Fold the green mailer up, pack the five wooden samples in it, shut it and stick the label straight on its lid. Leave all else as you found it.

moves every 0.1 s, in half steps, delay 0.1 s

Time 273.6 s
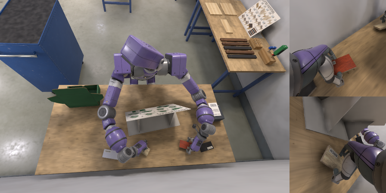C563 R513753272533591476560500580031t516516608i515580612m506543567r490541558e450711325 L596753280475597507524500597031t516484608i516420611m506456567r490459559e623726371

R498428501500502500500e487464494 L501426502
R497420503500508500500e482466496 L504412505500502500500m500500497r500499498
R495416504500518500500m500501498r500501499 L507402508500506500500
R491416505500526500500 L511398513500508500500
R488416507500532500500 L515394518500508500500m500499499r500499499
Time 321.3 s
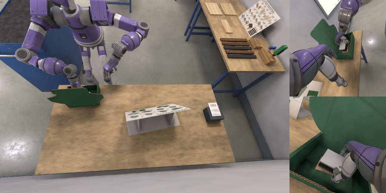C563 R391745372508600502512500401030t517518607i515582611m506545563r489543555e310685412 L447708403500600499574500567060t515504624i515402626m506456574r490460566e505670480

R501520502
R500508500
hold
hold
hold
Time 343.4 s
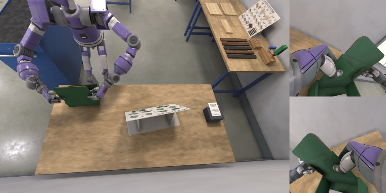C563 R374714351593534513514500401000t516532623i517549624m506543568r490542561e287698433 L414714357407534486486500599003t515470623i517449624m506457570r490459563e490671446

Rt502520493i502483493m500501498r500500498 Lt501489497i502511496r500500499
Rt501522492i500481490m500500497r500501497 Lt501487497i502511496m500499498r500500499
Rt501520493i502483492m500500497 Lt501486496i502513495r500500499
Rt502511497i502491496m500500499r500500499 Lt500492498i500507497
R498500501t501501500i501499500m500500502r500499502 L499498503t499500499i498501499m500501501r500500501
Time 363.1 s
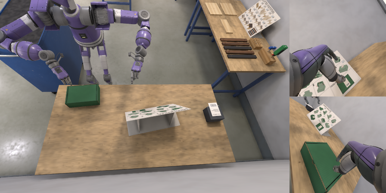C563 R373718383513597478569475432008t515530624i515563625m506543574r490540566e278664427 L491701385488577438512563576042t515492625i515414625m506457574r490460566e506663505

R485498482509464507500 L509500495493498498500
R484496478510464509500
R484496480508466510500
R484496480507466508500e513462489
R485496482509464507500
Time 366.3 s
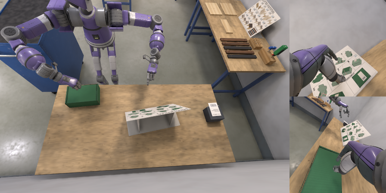C563 R391716374506600499599494487008t515530624i515563625m506543574r490540566e311654422 L520701383489574434512567573042t515492625i515414625m506457574r490460566e534669504

B504532498
B504534498
B504534498
B504535498
B504537498
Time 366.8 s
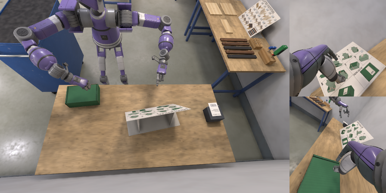C563 R408716374505600499599494487008t515530624i515563625m506543574r490540566e328654423 L537701382489574434513567573042t515492625i515414625m506457574r490460566e552669503

B504537498
B504538498
B504538498
B504539498
B505540498
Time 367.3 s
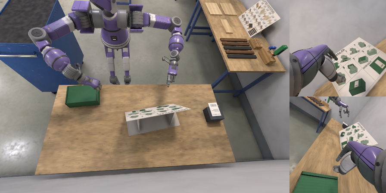C563 R428716374505600499599494486008t515530624i515563625m506543574r490540566e348654424 L557701381488574434514567573042t515492625i515414625m506457574r490460566e572669502

B505540498
B505540497
B504540497
B504541498
B504540498
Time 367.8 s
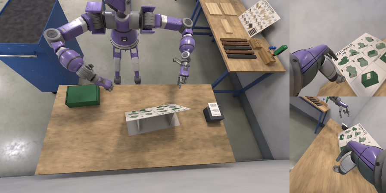C563 R449716373506600499599494485008t515530624i515563625m506543574r490540566e369654424 L578701379488574434514567573042t515492625i515414625m506457574r490460566e594669500

B505541498
B505541498
B505540498
B504539497
B504539497
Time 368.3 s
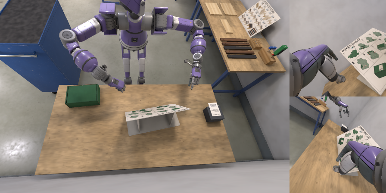C563 R470716373505600499599494484008t515530624i515563625m506543574r490540566e391654424 L599701378487574434515567573042t515492625i515414625m506457574r490460566e617669499

B504538498
B505538498
B505537498
B504537498
B503535498
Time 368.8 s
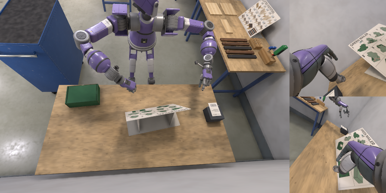C563 R490716372505600499598494483008t515530624i515563625m506543574r490540566e412654424 L619701376486574435515567573042t515492625i515414625m506457574r490460566e638669497

B504534498
B504533498
B504532498
B503531498
B503529499
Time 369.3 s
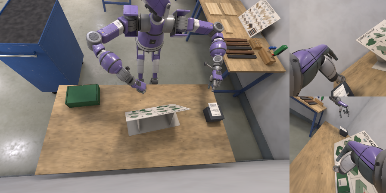C563 R508716371505600499598494482008t515530624i515563625m506543574r490540566e430654424 L637701374486574435516567573042t515492625i515414625m506457574r490460566e656669495

B503528499
B503526499
B503524498
B503523498
B502522499
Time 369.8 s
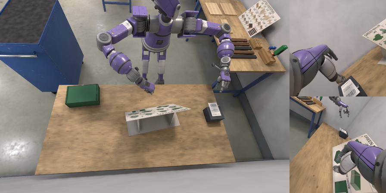C563 R522716371505600499598495482008t515530624i515563625m506543574r490540566e444654424 L651701373486574435516567573042t515492625i515414625m506457574r490460566e671669494

B502521499
B502518499
B502516499
B502514499
B502513499
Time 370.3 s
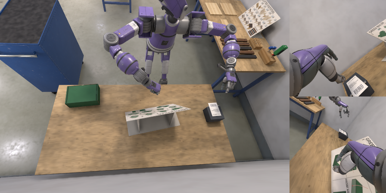C563 R532716370505600499598495482008t515530624i515563625m506543574r490540566e454654424 L661701372485574435517567572042t515492625i515414625m506457574r490460566e682669493

B501511500
B501509500
B500506499
B500504499
B500503500
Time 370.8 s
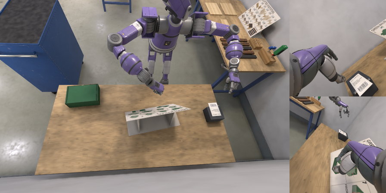C563 R537716370505600499598495481008t515530624i515563625m506543574r490540566e460654424 L667701371485574435517567572042t515492625i515414625m506457574r490460566e688669492

hold
hold
hold
hold
L502500499
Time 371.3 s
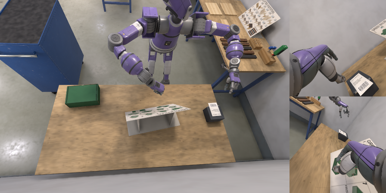C563 R538716370505600499598494481008t515530624i515563625m506543574r490540566e461654424 L667701371485574435517567572042t515492625i515414625m506457574r490460566e688669492

L506504500499498498500
L515508499501494496500
L521510499502492493500
L528512496501490491500
L533514497498488490500
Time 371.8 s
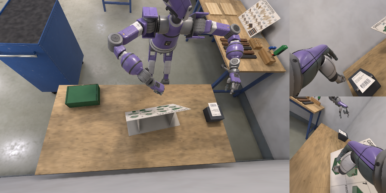C563 R538716370505600499598494481008t515530624i515563625m506543574r490540566e461654424 L670703371490575435516566573042t515492625i515414625m506457574r490460566e688668492

L537514495498486488500e504482492
L538514495496486484500e504474488
L533512492494488483500e505478483
L529510492490490484500e503482484
L520510491488494485500e505486479
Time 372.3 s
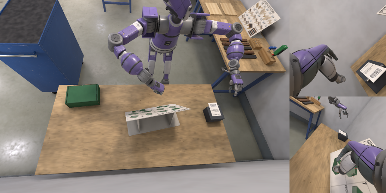C563 R538716370505600499598494481008t515530624i515563625m506543574r490540566e461654424 L680706369507573432516567573042t515492625i515414625m506457574r490460566e689663490

L509506488486500486500e503488478
L497512491486504490500e502494476
L489516493486506497500
L485528499486506503500
L481532505488506509500
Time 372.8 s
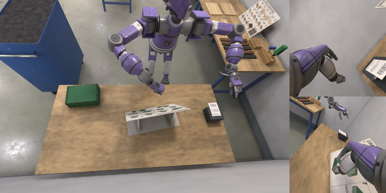C563 R538716370505600499598494481008t515530624i515563625m506543574r490540566e461654424 L682709367513563423523573564042t515492625i515414625m506457574r490460566e689661483

L476538511490510512500e497508475
L473538514490512514500e496512478
L470536517493512515500e495514481
L466534519493514517500e495518487
L468534522495514517500e495526498
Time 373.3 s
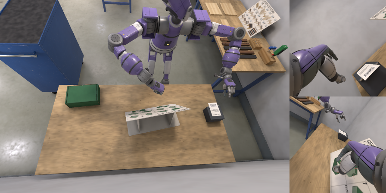C563 R538716370505600499598494481008t515530624i515563625m506543574r490540566e460654424 L675718369499556417519582554042t515492625i515414625m506457574r490460566e689663477

L468532524495514515500
L473528525497512514500
L477522519498510511500
L482516515499508509500
L490512512500506506500
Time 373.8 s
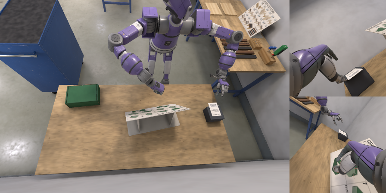C563 R538716370505600499598494481008t515530624i515563625m506543574r490540566e461654424 L666725375482551416514586549042t515492625i515414625m506457574r490460566e688668475

L496506506
hold
hold
L499510496t500498500i500502500
L498520494498500501500t500492500i500507500
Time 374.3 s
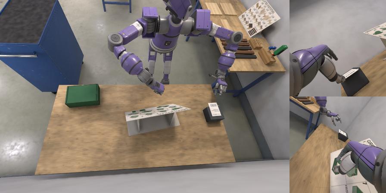C563 R538716370505600499598494481008t515530624i515563625m506543574r490540566e461654424 L665727377479550416513586549042t515492625i515414625m506457574r490460566e688669475

L496530489t500488500i500512500
L496538484t500489500i500512500e490532478
L495540481t500491500i500512500
L495534481500498500500t500491500i500505500
L494524479t500497500i500505500
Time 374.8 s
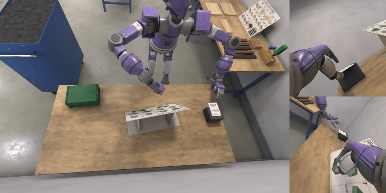C563 R538716370505600499598494481008t515530624i515563625m506543574r490540566e461654424 L664735373478550416513587548021t515479625i515429626m506457574r490460566e686676469

L494518477t500496500i500504500
L493510475t500498499i500504499
L493504475t501491498i501509498m500500498r500500499
L495500474t500498500i500502500m500499500r500500501
L496498476t500494499i500506499m500500499r500500499
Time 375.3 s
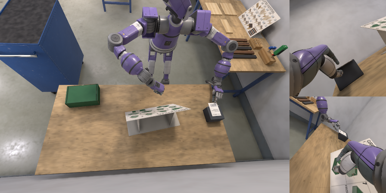C563 R538716370505600499598494481008t515530624i515563625m506543574r490540566e461654424 L662739367479549416512587548010t515471624i516436625m507457573r490460566e683680463

L495500481t499503501i499496501m500500502r500500501
L497500486
L500500494
hold
hold
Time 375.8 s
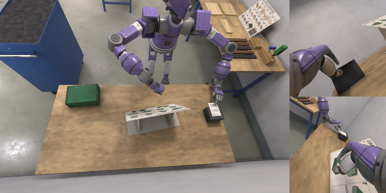C563 R538716370505600499598494481008t515530624i515563625m506543574r490540566e461654424 L661739362479549416512587548011t515471624i515435625m507457575r490460566e682682461

hold
hold
L498500501
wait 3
Lt500494500i500505500
hold
Lt500494500i500505500
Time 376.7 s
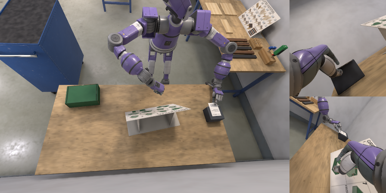C563 R538716370505600499598494481008t515530624i515563625m506543574r490540566e461654424 L661739362479549416512587548007t515469625i515437626m507457575r490460566e682682461

Lt500495500i501505500
Lt500495500i501505500
Lt500495500i501506500
Lt500495500i500506500
Lt500495500i500505500
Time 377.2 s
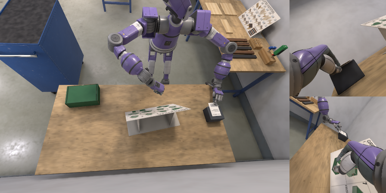C563 R538716370505600499598494481008t515530624i515563625m506543574r490540566e461654424 L661739362479549416512587548000t515461625i516445626m507457575r490460566e682682461

Lt501494498i501506498m500500499r500500499
L500502500t501488495i502512495m500500497r500500497
L500500500t502483493i503517492
L499496503t502485493m500500497r500500497
L500490506t502484494i503518493m500500497r500500497
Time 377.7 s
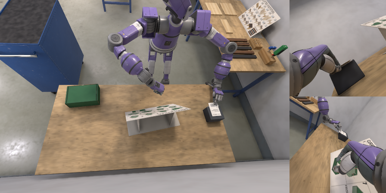C563 R538716370505600499598494481008t515530624i515563625m506543574r490540566e461654424 L661739362479549416512587548000t514458624i516447625m507457572r490460564e682682461

L500486511m500500497r500500497
L500480517m500500497r500500497
L497476520
L497468522t502485494m500500497r500499497
L497458522
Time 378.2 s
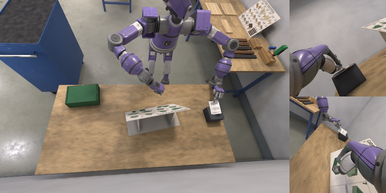C563 R538716370505600499598494481008t515530624i515563625m506543574r490540566e461654424 L660734366479550416512587548000t513455623i522451625m507456568r490460559e684678465

L499450520t504494498i497507497m500500497r500499498
L498446513t504501501i496500500m500500497r500499499
L499448509m500499498r500499499
L500458506r500498499
L501472504t507502502
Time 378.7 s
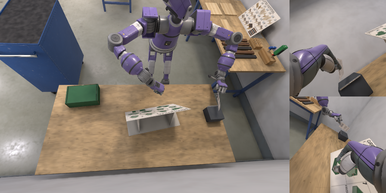C563 R538716370505600499598494481008t515530624i515563625m506543574r490540566e461654424 L660721370479550416512587548000t509449620i518458622m506455564r490458556e688670473

L500488500t507508504i499492503m500500501r500500501
Lm500501504r500502505
Lm500501506r500502507
L500500500i498492503m500501507r500502506
L498498501501500502500
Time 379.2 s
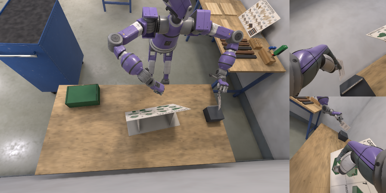C563 R538716370505600499598494481008t515530624i515563625m506543574r490540566e461654424 L660718371479550416512587548000t508450621i518458623m506456568r490459562e688668475

L492498503500500506500m500500504r500500503
L486498503500500513500
L478498504502498518500
L470496506502498523500
L465496508501498527500
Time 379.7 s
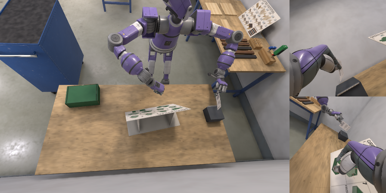C563 R538716370505600499598494481008t515530624i515563625m506543574r490540566e461654424 L656717371474548416502587549000t508450621i518457623m506456573r490459566e688668475

L461496510503496531500
L460494508503496533500
L460494508501498532500m500500501
L460494508501498532500e496508484
L460494508501498533500
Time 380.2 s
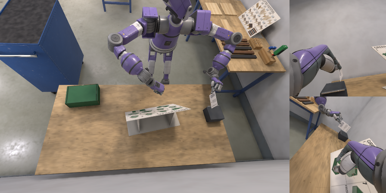C563 R538716370505600499598494481008t515530624i515563625m506543574r490540566e461654424 L645716374464541416476583551000t508450621i518457623m506456573r490459566e688670474

L458494509501496533500
L459498511503496531500
L461496510503498531500
L460494508501498532500
L458496509503498531500
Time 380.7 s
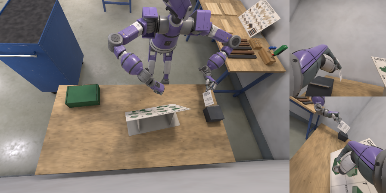C563 R538716370505600499598494481008t515530624i515563625m506543574r490540566e461654424 L634714377455530416450570551000t508450621i518457623m506456574r490459566e686674470

L458496509503498531500
L458494509501496533500
L458496509501496533500
L458496509501498532500
L458496509503498531500
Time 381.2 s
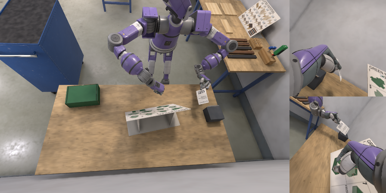C563 R538716370505600499598494481008t515530624i515563625m506543574r490540566e461654424 L622712379450517415430550551000t508450621i518457623m506456574r490459566e683680465

L460494508503498531500e482524475
L458494509501496533500e479528471
L458496509501496532500
L458498509503498531500
L458494509503498531500
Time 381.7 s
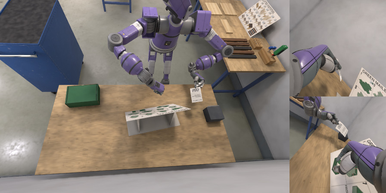C563 R538716370505600499598494481008t515530624i515563625m506543574r490540566e461654424 L611710382450504414417526550000t508450621i518457623m506456574r490459566e678688459

L458494509503498531500
L457496509501498533500
L457496509501496533500
L458496509503496531500e461534476
L456494507503498531500e461532474
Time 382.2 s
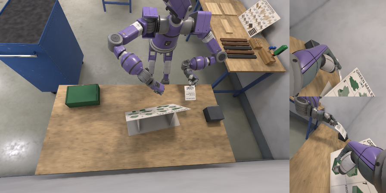C563 R538716370505600499598494481008t515530624i515563625m506543574r490540566e461654424 L600708384453491412412498547000t508450621i518457623m506456574r490459566e670699454

L456494507501498532500
L460496508503496531500
L467496508501498527500
L472496506500498519500
L481498505501498515500
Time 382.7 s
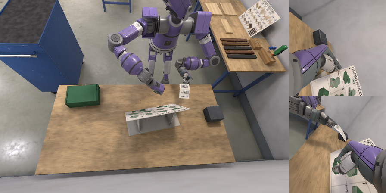C563 R538716370505600499598494481008t515530624i515563625m506543574r490540566e461654424 L590707386459480411415474545000t508450621i518457623m506456574r490459566e659708449

L490500502501500508500
L496500501
hold
L500500500
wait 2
B500498500
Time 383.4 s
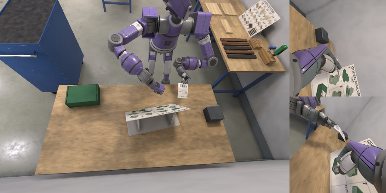C563 R538716370505600499598494481008t515530624i515563625m506543574r490540566e461654424 L588706387460479411416469545000t508450621i518457623m506456574r490459566e656710448

B499496501
B498494501
B498492501
B498490502
B498489503
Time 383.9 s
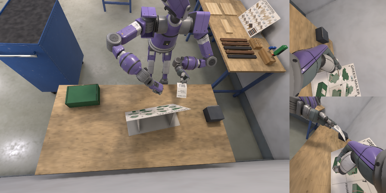C563 R535716371505600499598494482008t515530624i515563625m506543574r490540566e458654424 L585706387460479411416469545000t508450621i518457623m506456574r490459566e654710449

B497487503
B496485502
B496483503
B496481503
B496479504
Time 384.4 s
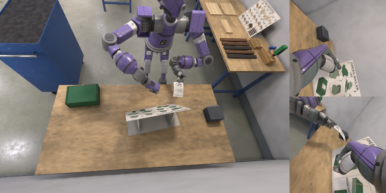C563 R529716372505600499598494483008t515530624i515563625m506543574r490540566e451654424 L578706389461479410415469544000t508450621i518457623m506456574r490459566e646710451

B495478504
B495476504
B494474505
B494473505
B494472505
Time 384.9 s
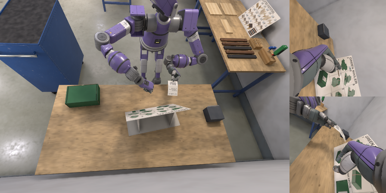C563 R518716373505600499599494484008t515530624i515563625m506543574r490540566e440654424 L567706391463479410415469542000t508450621i518457623m506456574r490459566e634710455

B494471505
B493469506
B493468506
B492466506
B492465506
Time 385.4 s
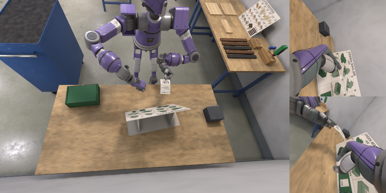C563 R503716375505600499599495486008t515530624i515563625m506543574r490540566e425654425 L552706394465479409414469540000t508450621i518457623m506456574r490459566e619710459

B492465507
B492465507
B492462507
B492462507
B492461507
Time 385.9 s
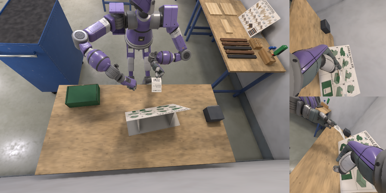C563 R487716377505600499599495489008t515530624i515563625m506543574r490540566e407654424 L535706397467479408413469538000t508450621i518457623m506456574r490459566e600710464

B491461507
B491460507
B491459507
B491459507
B491459508
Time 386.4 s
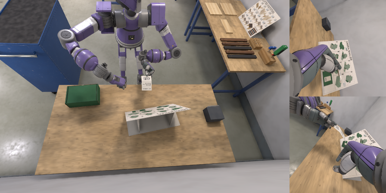C563 R468716379506600499599494492008t515530624i515563625m506543574r490540566e387654424 L515706400470479407412469536000t508450621i518457623m506456574r490459566e579710468

B491459508
B491460507
B492460507
B492460508
B491460508
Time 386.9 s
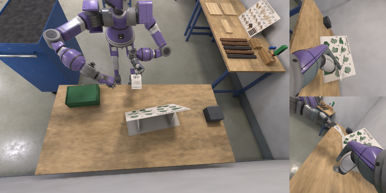C563 R449716380506600500600494495008t515530624i515563625m506543574r490540566e367654422 L496706402472479406411469533000t508450621i518457623m506456574r490459566e557710472

B491460507
B491461507
B492462507
B492462507
B492462507
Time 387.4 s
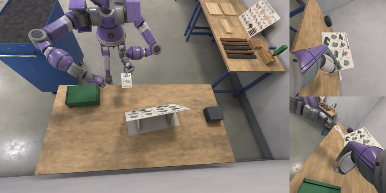C563 R430716380506600500600494497008t515530624i515563625m506543574r490540566e347654420 L477706404475479406410469531000t508450621i518457623m506456574r490459566e536710476

B492464507
B492465506
B492466506
B492466506
B493468506
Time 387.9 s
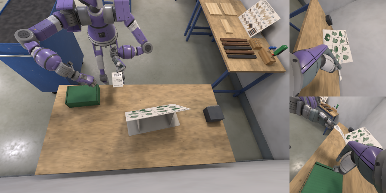C563 R414716380505600500600495500008t515530624i515563625m506543574r490540566e329654418 L459706405477479405409469529000t508450621i518457623m506456574r490459566e517710478

B494469506
B494470506
B494472505
B493473504
B494475504
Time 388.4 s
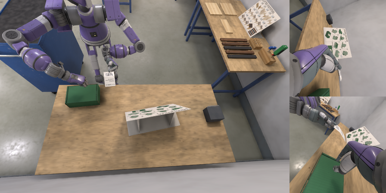C563 R399716379506600500600494502008t515530624i515563625m506543574r490540566e314654416 L444706406479479404409469527000t508450621i518457623m506456574r490459566e500710480

B495476505
B495477505
B495480504
B496481503
B496483503
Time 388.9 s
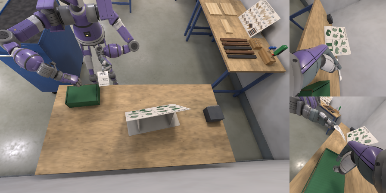C563 R389716379506600500600494504008t515530624i515563625m506543574r490540566e302654414 L433706406481479404408469525000t508450621i518457623m506456574r490459566e487710481

B497484503
B497487502
B497489502
B498491502
B499492501
